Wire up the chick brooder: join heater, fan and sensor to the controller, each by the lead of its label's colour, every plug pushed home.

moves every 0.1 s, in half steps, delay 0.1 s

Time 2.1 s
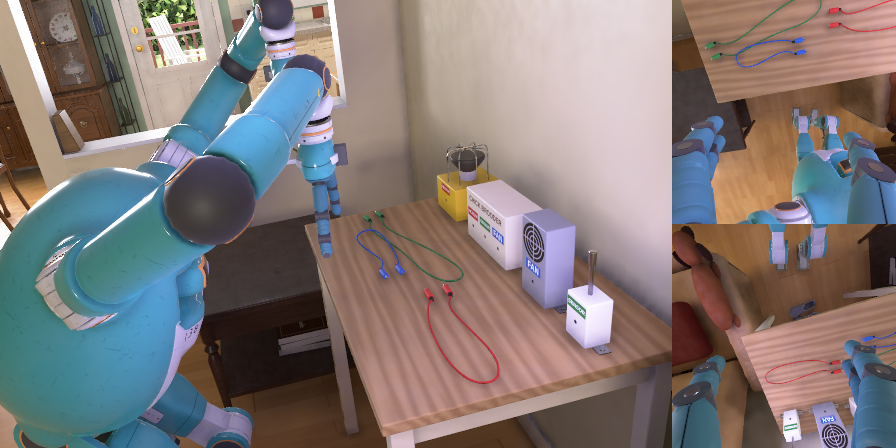C525 R485596459500600500501500600126t500425646i512574647m488574647e462553389 L471578545500600500498500400126t500575645i512426647m488426647e435551603

hold
B501501502
B502505507
B504510514
B506516520
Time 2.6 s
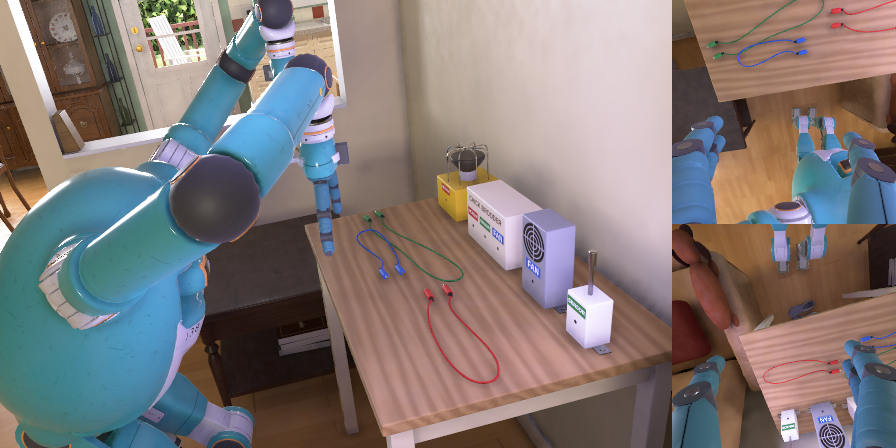C525 R487596462500600500499500600126t500425646i512574647m488574647e465553393 L470578549500600501501501400126t500575645i512426647m488426647e434551606

B508521527
B509524532
B510528538
B511531542
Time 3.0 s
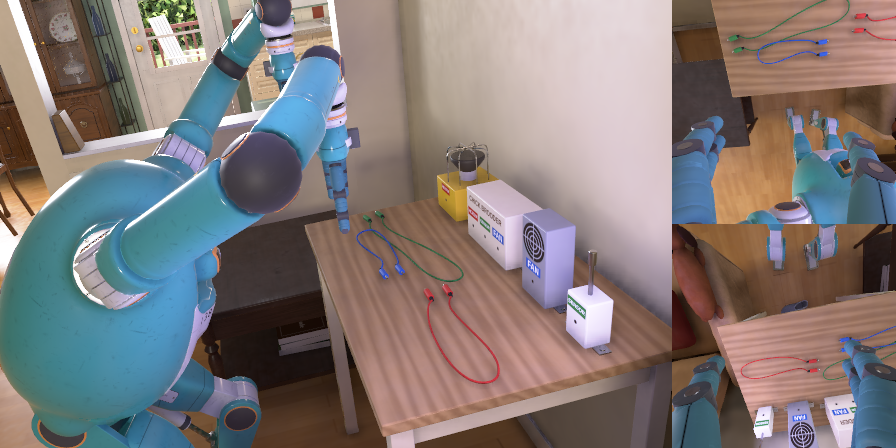C525 R492597483500600500490500599126t500425646i512574647m488574647e478553412 L468578568500600501510501401126t500575645i512426647m488426647e425551621

B512534545
B513536547
B514537549
B513536549
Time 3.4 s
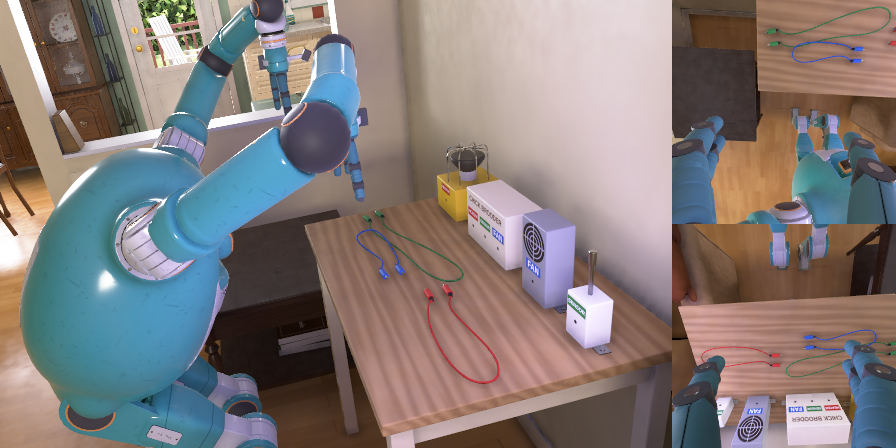C525 R496597511500600500477500597126t500425646i512574647m488574647e489553434 L461578592500600500522500403126t500575645i512426647m488426647e415551637

B513536549
B513535547
B512534545
B511531541
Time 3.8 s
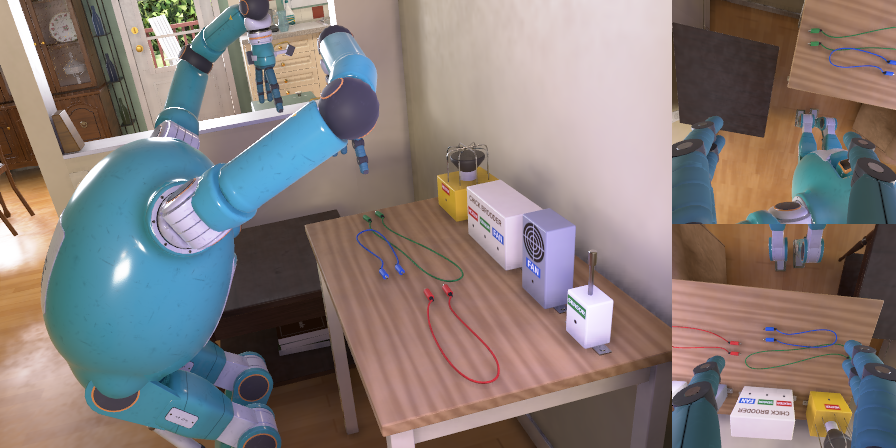C525 R496597548500600500462500592126t500425646i512574647m488574647e503553475 L448578622500600500538500408126t500575645i512426647m488426647e393551661

B510528537
B509524532
B507519526
B506515520
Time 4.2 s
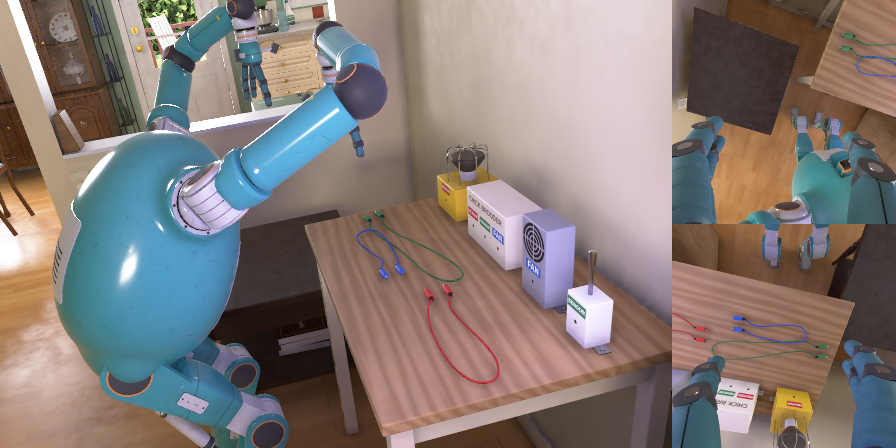C525 R493596569500600500453500588126t500425646i512574647m488574647e506553494 L439578638500600500547500411126t500575645i512426647m488426647e381551670

B504510514
B502505507
hold
hold
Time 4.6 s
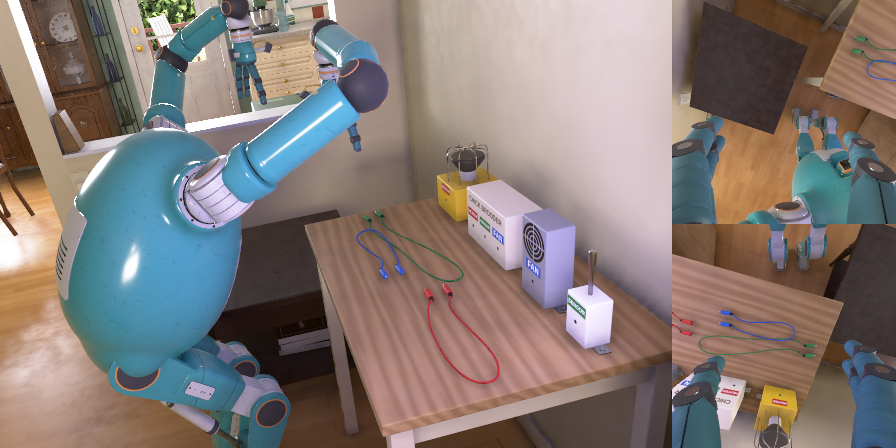C525 R491597576500600500450500587126t500425646i512574647m488574647e507553505 L435578643500600500550500413126t500575645i512426647m488426647e375551675

hold
hold
R501502498t500501500i500499500m500499500
R510512485500492500500t500509500i500491500m500491500
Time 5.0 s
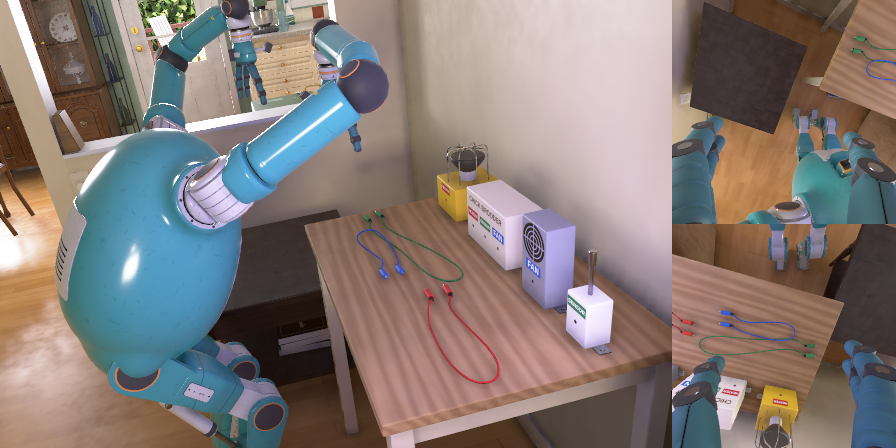C525 R492597576500600500450500587126t500425646i512574647m488574647e507553504 L435578643500600500550500413126t500575645i512426647m488426647e375551674

R520522470500484500500t500512500i500488500m500488500
R528532458500480500500t500511500i500489500m500489500
R534538452500476500500t500508499i500490499m500490499
R535542448500474500500t500507500i500489500m500489500
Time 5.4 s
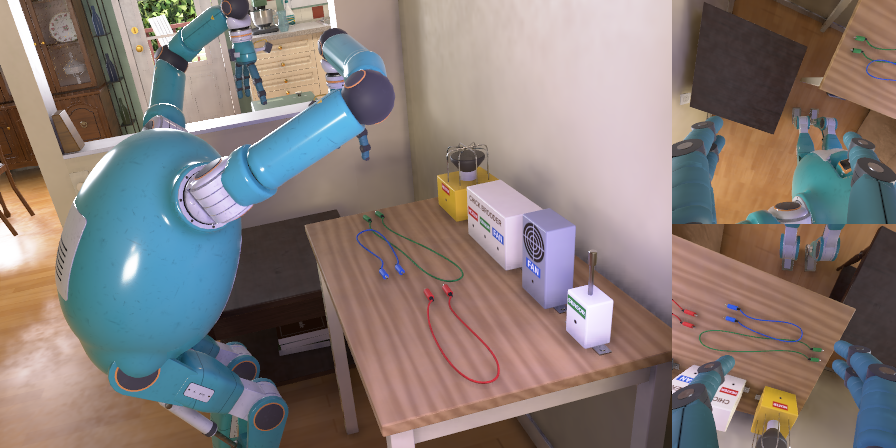C525 R497603567500600500438500578105t500438646i512560647m488560647e510558495 L435578643500600500550500413126t500575645i512426647m488426647e375551675

R536542447500474500500t500506500i500489500m500489500
R536542447500474500500t500506500i500488500m500488500e497524440
R536540447498474499500t500507500i500489500m500489500
R536540447498474499500t500507500i500489500m500489500
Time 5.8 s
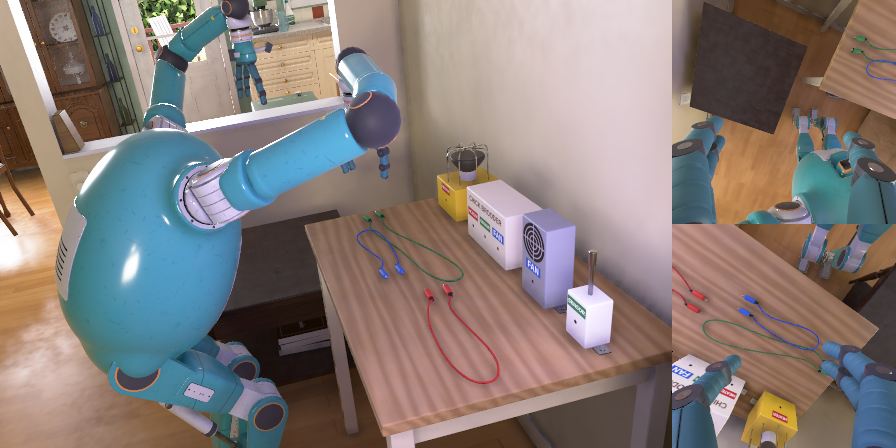C525 R505612556500600500424500565084t500446646i512546647m488546647e509564482 L435578643500600500550500413126t500575645i512426647m488426647e375551675

R536542447500472500500t500508500i500488500m500488500
R536542447500472500500t500509500i500488500m500488500
R536540447498474499500t500509500i500488500m500488500
R535540448498474499500t500509500i500488500m500488500
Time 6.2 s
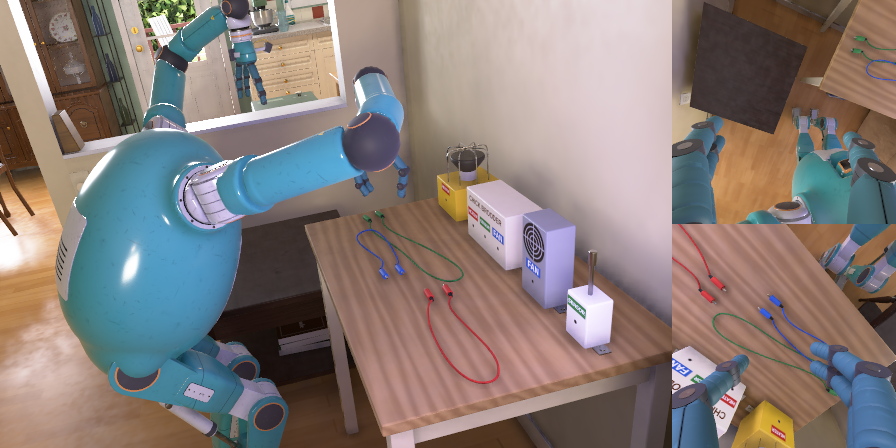C525 R513621544500600500412500547061t500455646i512533647m488533647e507570470 L435578643500600500550500413126t500575645i512426647m488426647e375551675

R535540448500474500500t500509500i500488500m500488500
R536542447500474500500t500512500i500494500m500494500
R536542447500474500500t500512500i500494500m500494500
R536540447500474500500t500512500
